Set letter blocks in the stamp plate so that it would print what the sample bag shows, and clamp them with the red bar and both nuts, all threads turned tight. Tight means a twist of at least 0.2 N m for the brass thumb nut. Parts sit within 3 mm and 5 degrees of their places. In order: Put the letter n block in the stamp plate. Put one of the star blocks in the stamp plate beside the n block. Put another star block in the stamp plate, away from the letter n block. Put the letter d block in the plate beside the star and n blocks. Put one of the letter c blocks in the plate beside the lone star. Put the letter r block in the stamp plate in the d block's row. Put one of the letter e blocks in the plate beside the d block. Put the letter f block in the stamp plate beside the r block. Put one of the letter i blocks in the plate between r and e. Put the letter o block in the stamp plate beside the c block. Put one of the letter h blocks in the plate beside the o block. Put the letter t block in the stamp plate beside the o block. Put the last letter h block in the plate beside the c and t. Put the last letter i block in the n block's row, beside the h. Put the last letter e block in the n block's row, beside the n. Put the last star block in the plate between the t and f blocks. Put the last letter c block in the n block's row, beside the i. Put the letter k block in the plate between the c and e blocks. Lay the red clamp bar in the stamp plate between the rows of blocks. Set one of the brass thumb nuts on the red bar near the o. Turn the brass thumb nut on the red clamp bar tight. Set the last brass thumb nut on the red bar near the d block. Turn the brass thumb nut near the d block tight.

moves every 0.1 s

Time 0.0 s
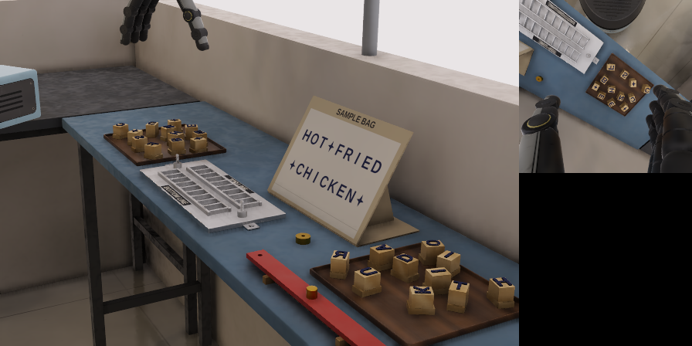C519 R454565667500600500413500549152t500408676i530590678m500590678r470590678e420423583

hold
Ri500503499r500503499
Ri500513494r500513494
Ri500520490r500520490
Ri500528482r500528482
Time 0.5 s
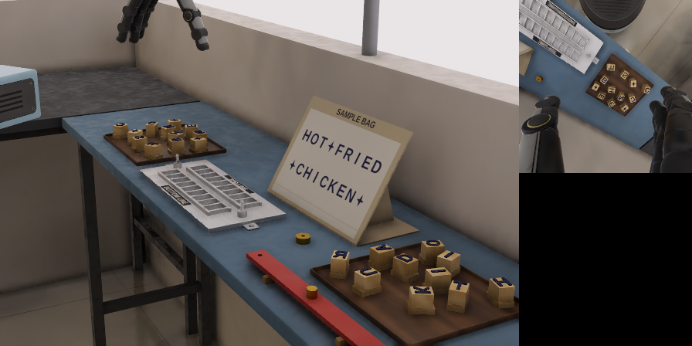C519 R454565667500600500413500549152t500408676i530605672m500590678r470605672e420423583

Ri500522485r500522485
Ri500515489r500515489
Ri500508494r500508494
hold
hold
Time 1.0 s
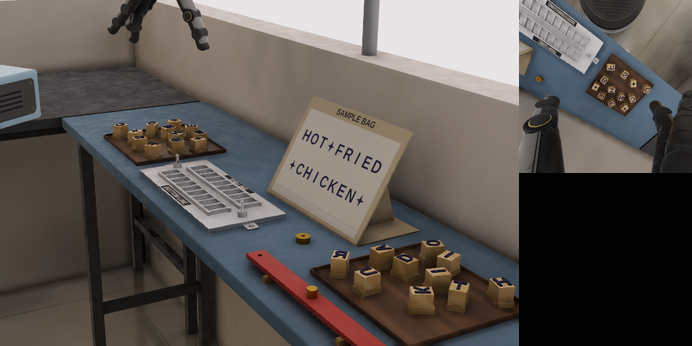C519 R454565667500600500413500549152t500407676i530624657m500590678r470624657e420423583

R500501501500503500500t500504500m500497500
R499502502500507500500t500507500m500493500
R498505506500514500500t500510500m500490500
R496509509500523500500t500511500m500489500
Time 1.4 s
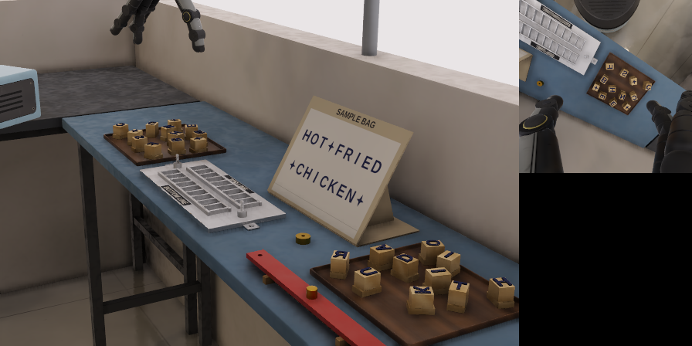C519 R453566668500600500419500558146t500414676i530624658m500583679r470624658e420424585

R495513513500530500500t500510499m500490499
R494516517501534500500t500508499m500490499
R493517518501535500500t500507499m500489499
R492518519501535500500t500506500m500489500
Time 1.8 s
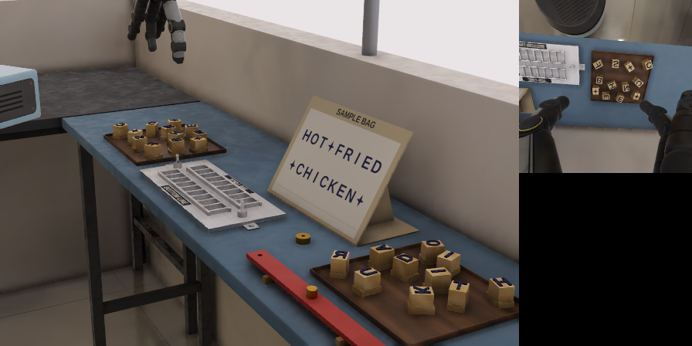C519 R451572674500600501450499587124t500424676i530624658m500571678r470624658e418427593

R492518519501535500500t500507500m500489500
R493518519501536500500t500507500m500489500
R493518518501536500500t500508500m500488500
R492518518501535500500t500509500m500488500
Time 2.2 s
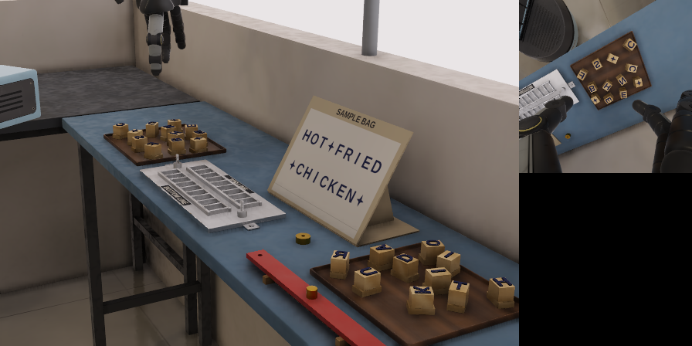C519 R448580683500600502509498600101t500432676i530624658m500557678r470624658e415432605

R492518519501535499500t500509500m500488500
R493518519500535499500t500509500m500488500
R492519518500536499500t500509500m500488500
R493518519501536499500t500509500m500488500
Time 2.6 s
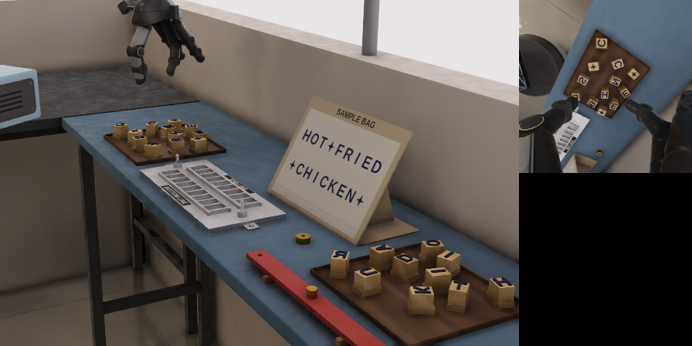C519 R444588691501600501559498581078t500441676i530624658m500543678r470624658e409437616

R492518519501535499500t500509500m500488500
R493518519501535499500t500510500m500488500
R493518519501535499500t500511500m500495500
R492518518501535499500t500512500m500496500
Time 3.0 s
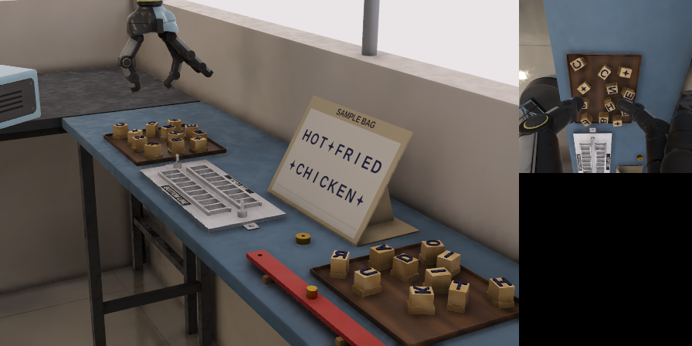C519 R441596699503600501592497539055t500452676i530624658m500530678r470624658e402444628

R493516516500534499500t500512500m500497500
R495513514500532499500t500512500
R496510510501525499500t500512500
R497506506501516499500t500503499i500501499m500495499r500501499
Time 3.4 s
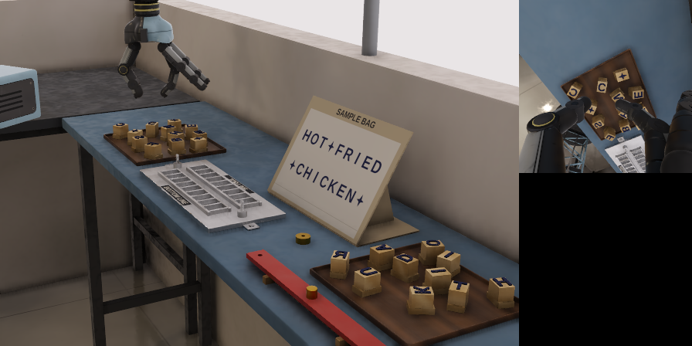C519 R439602705503600499600497497041t500463676i530624658m500527678r470624658e394451636

R499506503500508499500t500511497i500498502m500482495r500498502
R500509501t500502500i500501499m500500501r500501499
R500510500500500500500t500502500m500500501
Rt500501501m500510502
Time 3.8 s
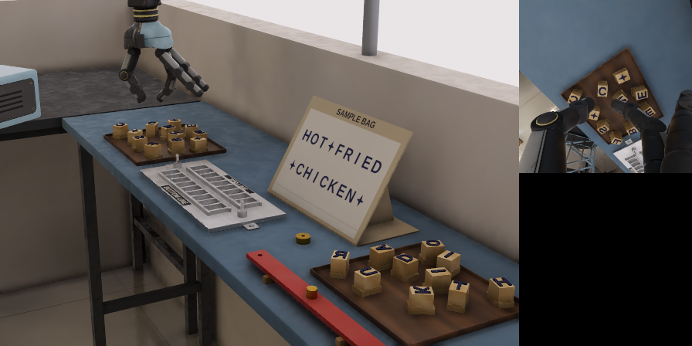C519 R438606706504600499599496486028t500470675i530622659m500521677r470622659e393454639

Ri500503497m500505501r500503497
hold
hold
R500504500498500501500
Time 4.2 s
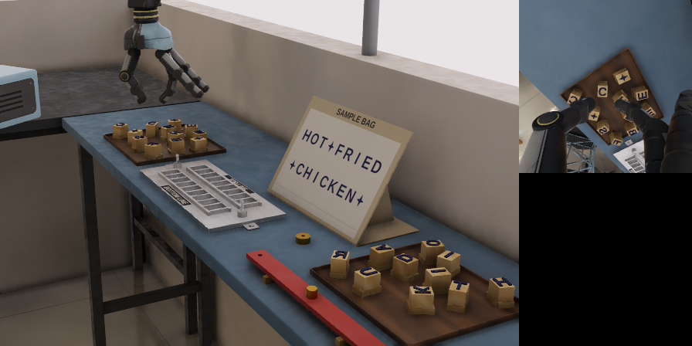C519 R438606706504600499599496486031t500471676i530622659m500526678r470622659e393454639

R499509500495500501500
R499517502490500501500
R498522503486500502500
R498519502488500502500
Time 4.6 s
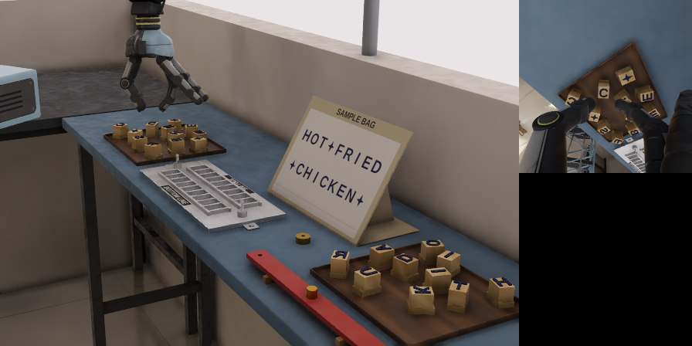C519 R438612707502599486599496487031t500471676i530622659m500526678r470622659e393463646

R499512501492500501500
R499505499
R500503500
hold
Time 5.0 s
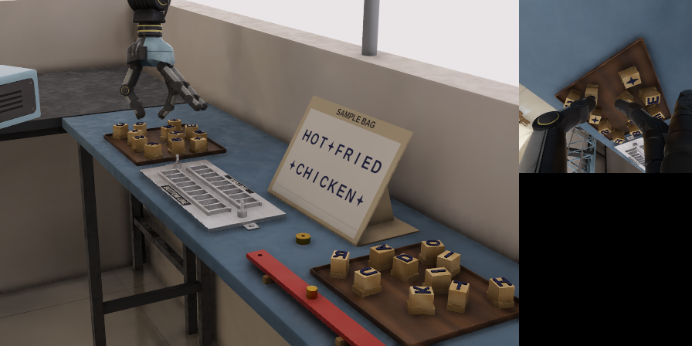C519 R437616707501598479599496487031t500471676i530622659m500526678r470622659e393469650

hold
hold
hold
R502498498501495500500t500497500m500503500
R505496495503487500500
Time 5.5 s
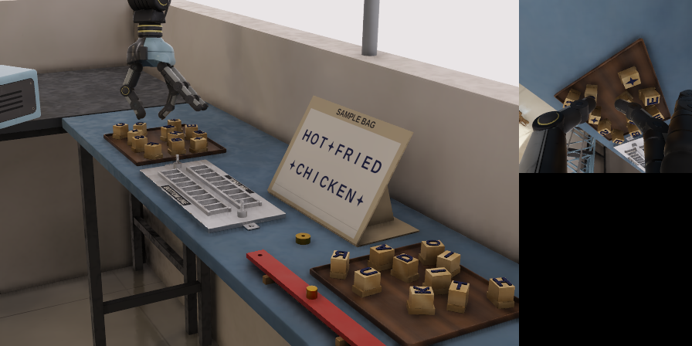C519 R438616706502598479599496490032t500471676i530622659m500526678r470622659e393468649

R511496491507474501500m500503500
R515497487509463502500
R517498486510461502500
R516500487509463503500
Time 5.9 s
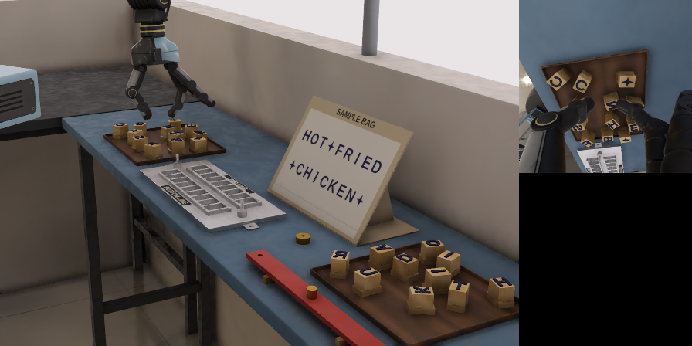C519 R444614702506600493593497536037t500469676i530622659m500529678r470622659e402459641

R513501490507470504500
R510502493505479503500
R505502496503488502500
R501503498
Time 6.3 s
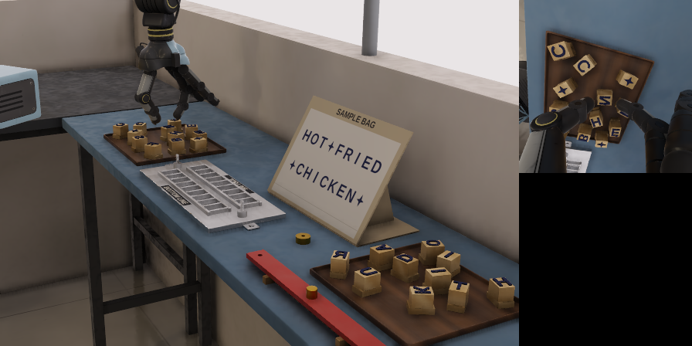C519 R448615699503600502575496565037t500469676i530622659m500529678r470622659e414455634

hold
R500501500
hold
hold
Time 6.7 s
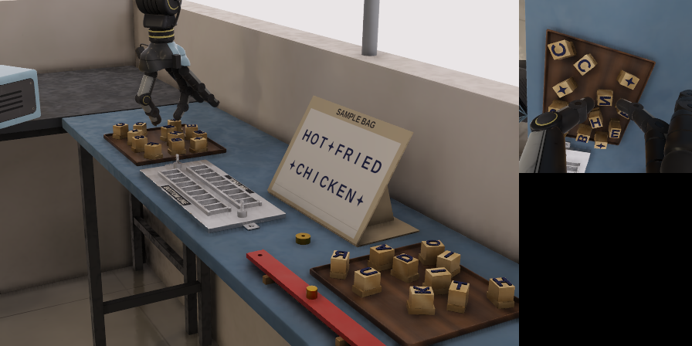C519 R448616699503600502575496566037t500469676i530622659m500529678r470622659e414455634

R500501500496501496500
R499502501491502493500
R497502503489502491500
R499502502489501491500
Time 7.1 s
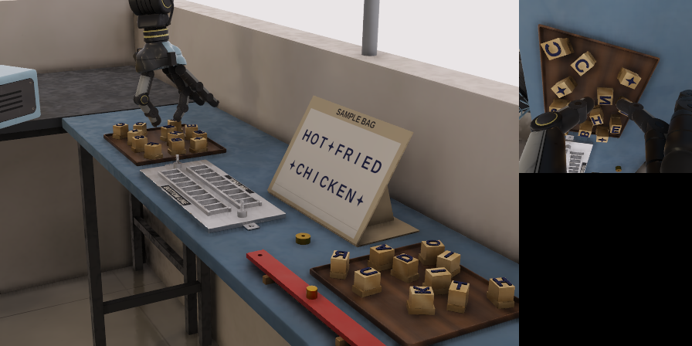C519 R448617699512599491577497564037t500469676i530622659m500529678r470622659e405459640

R500504500493500494500
R500508501
R501513499
R501515500500500499500
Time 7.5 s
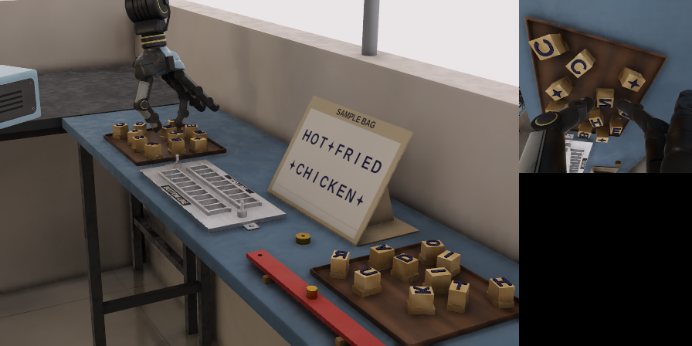C519 R448620699515598486577497564037t500469676i530622659m500529678r470622659e400463645

R500512500
R499508500t500501500i500502498m500498500r500502498
Rt500505500m500495500
Rt500508500
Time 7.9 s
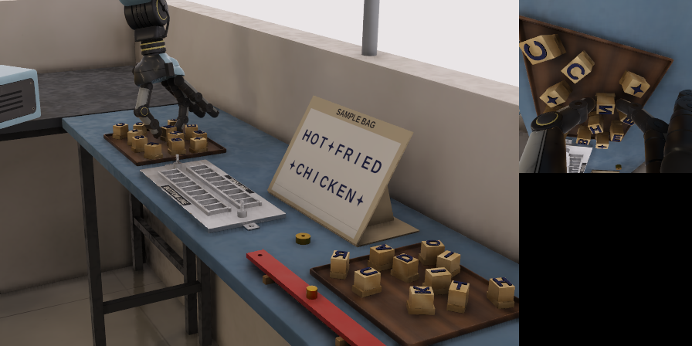C519 R448624699516598486577496564033t500471676i530621660m500527678r470621660e400466647

Rt500504500i500503497m500495500r500503497
Rt500504500m500495500
Rt500501500m500496499
Rt500506498i500501499m500490496r500501499
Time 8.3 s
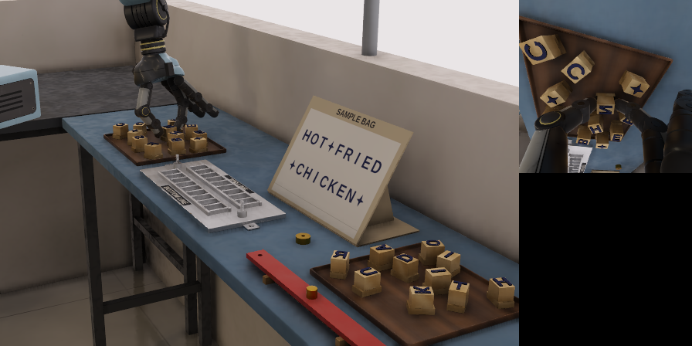C519 R448624699516598486577496564027t500474676i530621660m500524679r470621660e400466647

Rt500511496i500497502m500483493r500497502
Rt500513496i500494505m500482493r500494505
R500499500t500513496i500493505m500482494r500493505
R500497500i500495504r500495504
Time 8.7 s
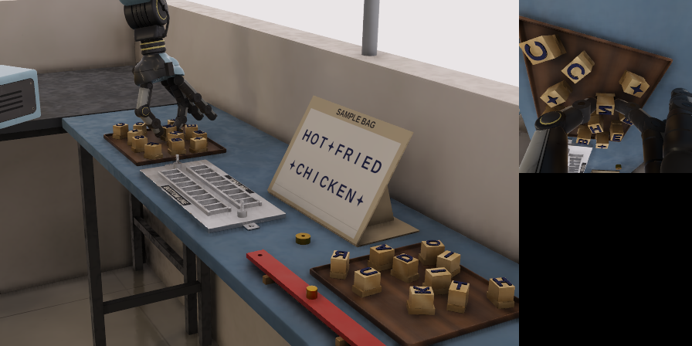C519 R448623699516598486577496564024t500475675i530613667m500523678r470613667e400466647

R500493500i500496503r500496503
R500487500i500494504r500494504
R500478499i500497502r500497502
R501472498
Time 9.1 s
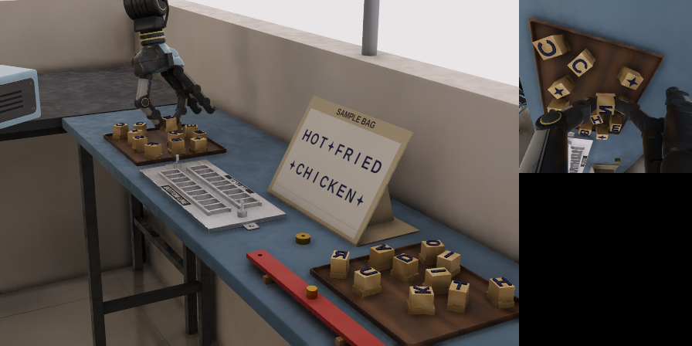C519 R448616699516598487577496564024t500475675i530607671m500523678r470607671e399462644

R501471494i500498501r500498501
R502476488500501500500
R504483477499503500500
R506488465499504500500i500497502r500497502
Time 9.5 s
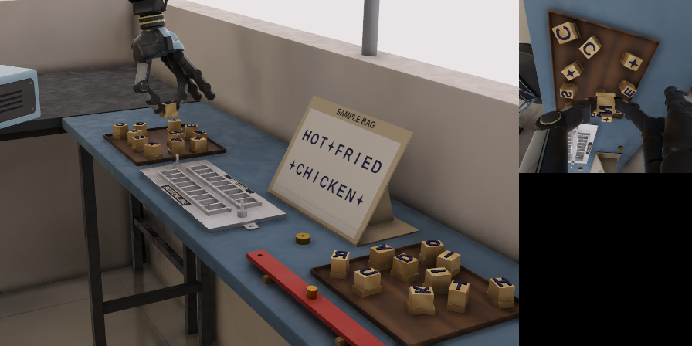C519 R449608694516598486578496563024t500475675i530605672m500523678r470605672e398454638

R508494451500504500500
R510498441500504500500
R511500436499504501500i500499500r500499500
R511500436499504501500
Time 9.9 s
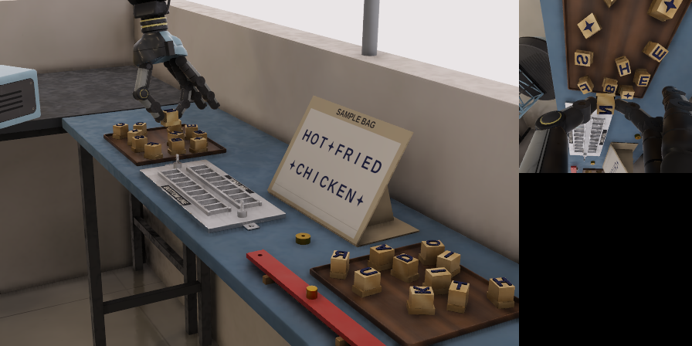C519 R453606667515598485582496558024t500475675i530603673m500523678r470603673e400444628

R510499436500504500500
R510499436500504500500i500497501r500497501
R510500437499505500500
R511500439499505500500i500495502r500495502
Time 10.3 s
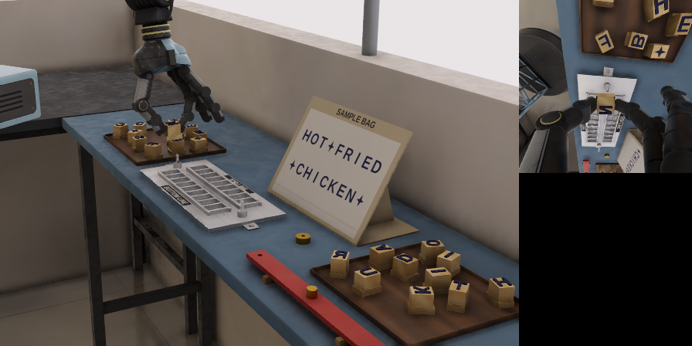C519 R458606639514598485585496552024t500475675i530600674m500523678r470600674e405437618

R508502447499504500500i500495502r500495502
R506504458499504500500
R505508472
R503511484
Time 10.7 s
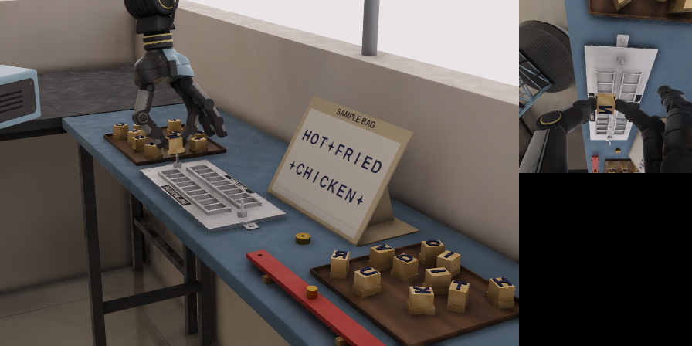C519 R461609623513598484587496548024t500475675i530596676m500523678r470596676e410435613

R501511492499501500500
R500509498
R500505500
hold
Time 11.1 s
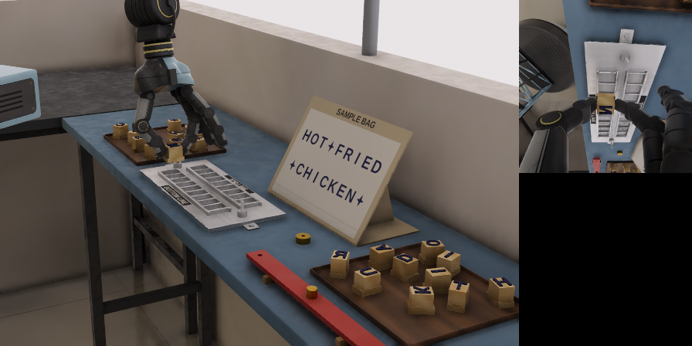C519 R461612622513598483588496548024t500475675i530596676m500523678r470596676e412438616

hold
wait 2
R502501501500499500500
R503501502
R502502502
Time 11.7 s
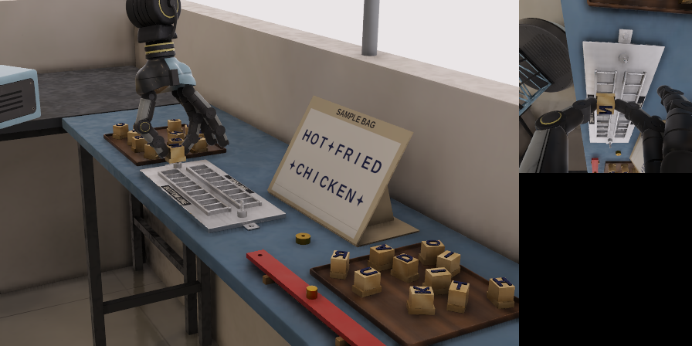C519 R462612623513598483587496548024t500475675i530596676m500523678r470596676e412438616

R501504500
R500510499
R500515500
R500514500501500500500
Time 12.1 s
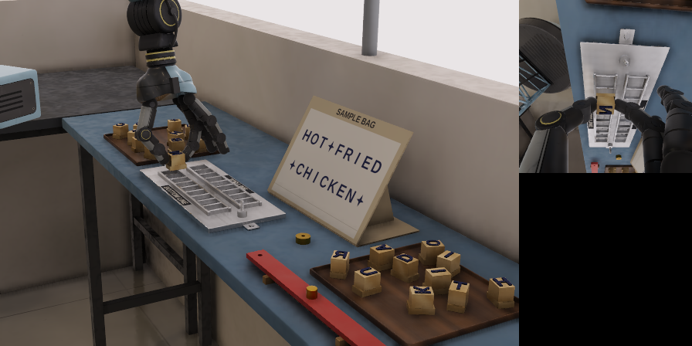C519 R462617623513598483587496548024t500475675i530596676m500523678r470596676e414441619

R500512500
R500509500
R500507500
R499506500
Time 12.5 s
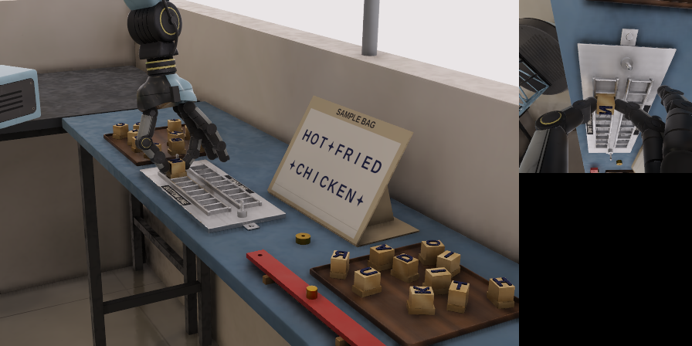C519 R462621622513598484587496548024t500475675i530596676m500523678r470596676e416444622

R499505499
R499505500
R500503500
hold
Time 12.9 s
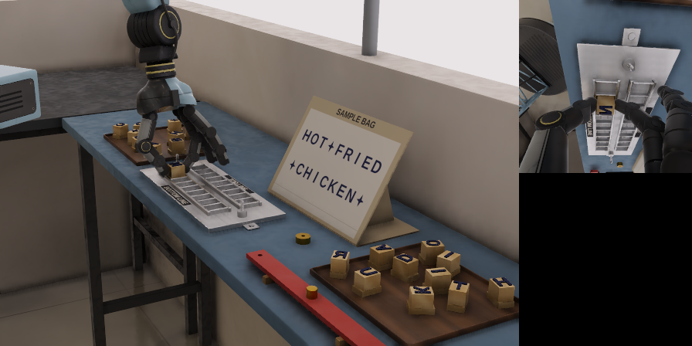C519 R462623622513598484587496548024t500475675i530596676m500523678r470596676e417445623

hold
Rt500509497m500486495
R500499500t500503499m500495499
Rt500499500m500501500
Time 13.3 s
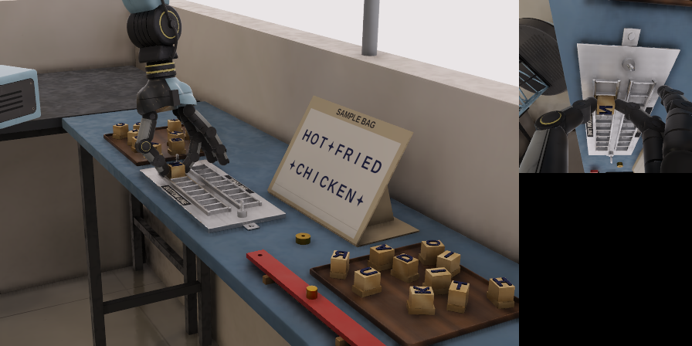C519 R462622622513598484587496548025t500475675i530596676m500524678r470596676e417445623

hold
Rt500499500
Rt500499500m500500499
R500499500t500497500m500502500
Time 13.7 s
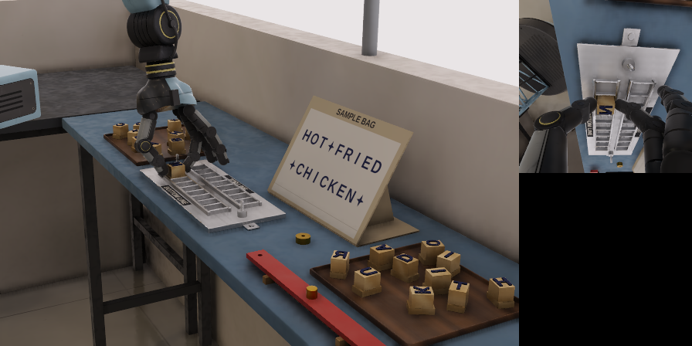C519 R462622622513598484587496548029t500473676i530596676m500525678r470596676e417445623

Rt500496500m500503500
R500496500
R500493500t500498500i500513493r500513493
R500485500i500520489r500520489
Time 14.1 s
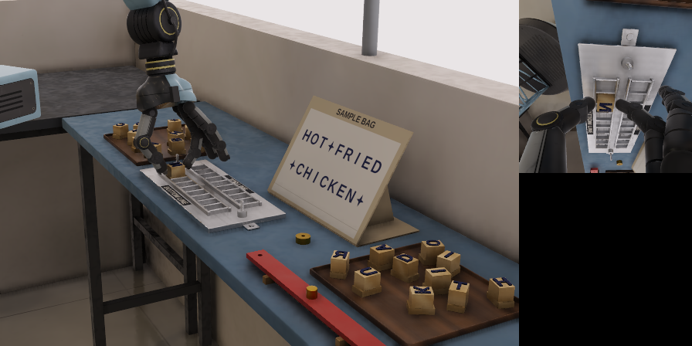C519 R462620622513598484587496548034t500470676i530601673m500528678r470601673e416444621

R500479501t500499500i500520488m500502500r500520488
R499479505i500516489r500516489
R499483512500501501500t500499500i500510491m500501500r500510491
R498489524501502501500t500499500i500507494r500507494
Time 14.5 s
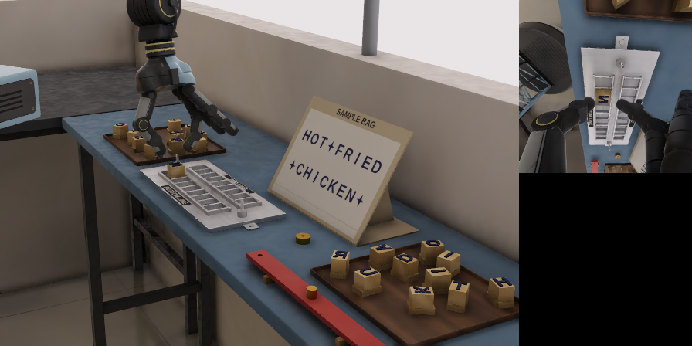C519 R461612626513598485588496547037t500469676i530621660m500529678r470621660e412438616

R497493535502502501500i500503497r500503497
R495496549503502502500i500505496r500505496
R493499558504503502500
R493501563504503502500e500511514
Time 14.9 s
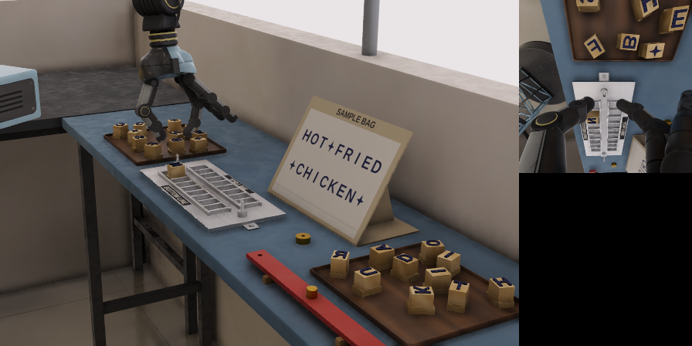C519 R458610648510599488590496544037t500469676i530624658m500529678r470624658e410440619

R492500564504503502500e500513516
R493500563504503502500e499514517
R494500563504503501500e499516518
R493500563504503501500e499517519
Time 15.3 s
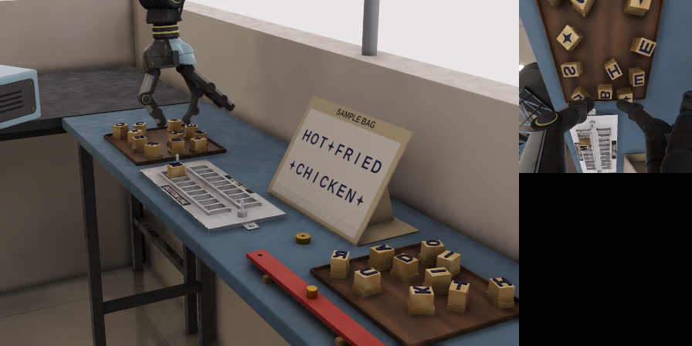C519 R455610676507599493592496539037t500469676i530625657m500529678r470625657e409446627

R493500564504503502500e498518519
R493500563505503502500
R493501561505503501500
R494501553505502501500
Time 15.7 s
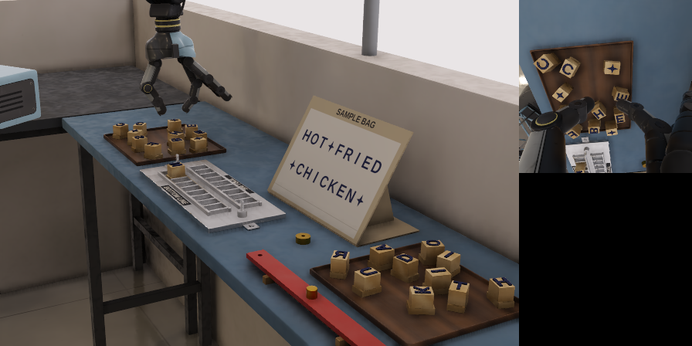C519 R452610699505600497593497535037t500469676i530625657m500529678r470625657e408455636

R495503542504502501500
R498506527503502501500
R499509516
R499510507502500500500
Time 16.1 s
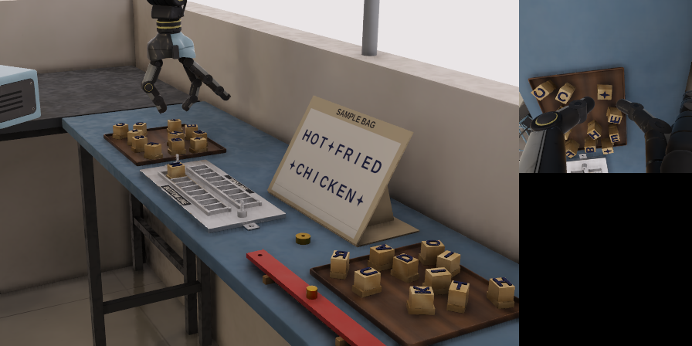C519 R450613713503600500594497533037t500469676i530625657m500529678r470625657e408462641

R500510501
R500506500
R500503500
hold
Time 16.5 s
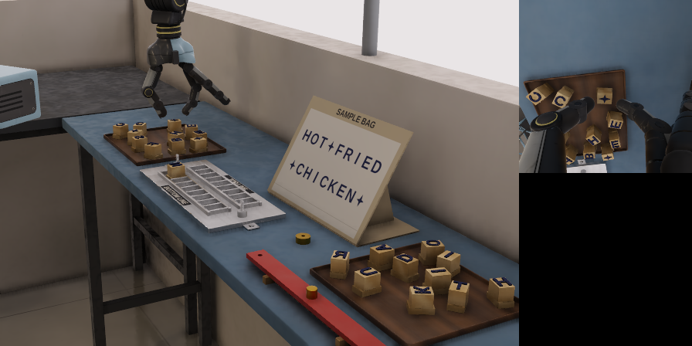C519 R450616714503600501594496533037t500469676i530625657m500529678r470625657e409464642

hold
hold
R500504499
R499509499500499500500
R500515500
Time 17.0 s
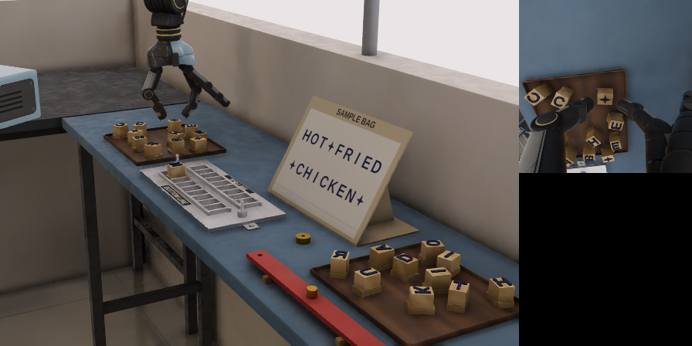C519 R450618713503600501594496534037t500469676i530625657m500529678r470625657e409465643

R500518500
R500514499
R500507500t500501500m500498500
R500503500t500505500m500495500
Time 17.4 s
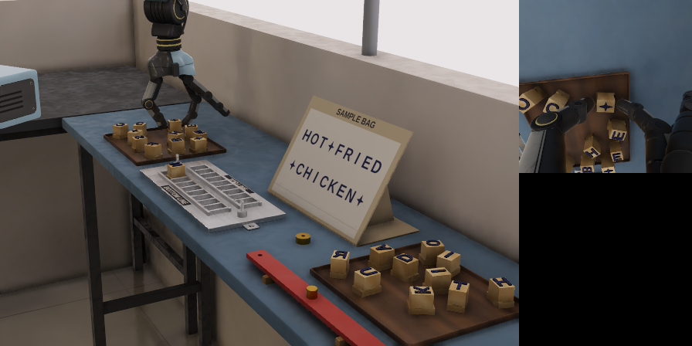C519 R450623713503600501594497534037t500469676i530625657m500529678r470625657e410468645

Rm500495500
Rt500505500m500495500
Rt500505500m500495500
Rt500505500m500495500
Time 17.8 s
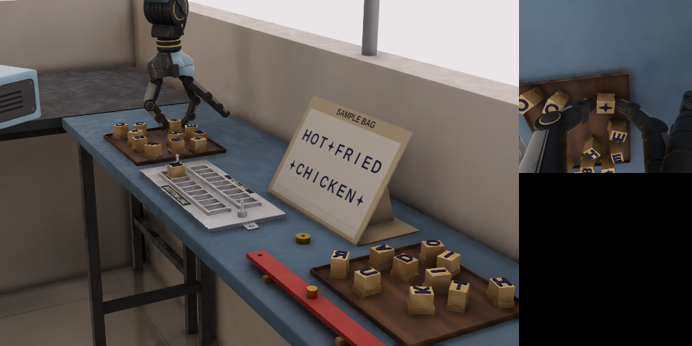C519 R450624713503600501594496534027t500473676i530625657m500524678r470625657e411468645

Rt500503499i500498501m500493498r500498501
Rt500508497i500495505m500486495r500495505
Rt500512496i500493506m500480492r500493506
R500499500t500512496i500492506r500492506
R500497500t500513496i500492506m500480493r500492506
